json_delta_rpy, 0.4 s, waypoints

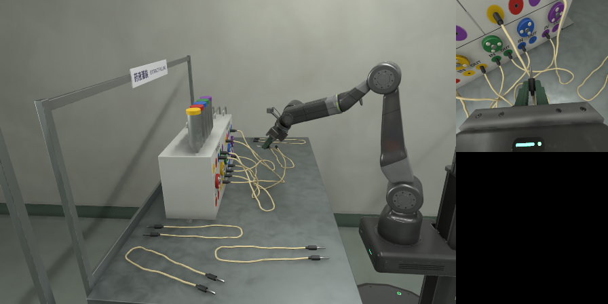R 573 -277 187, 53 -27 -80, -44 -90 1, 13. Base. Camera 547 1106 686, 14 -92 -36, -99 -13 -5

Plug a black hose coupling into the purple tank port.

{"arm": {"position": {"x": 75.5, "y": 79.5, "z": 21.4}, "rotation": {"roll": 0.2, "pitch": -0.7, "yaw": 24.1}, "grip": 0.00}, "base": {"forward": -0.2, "left": 0.0, "turn_left": 0.0}}
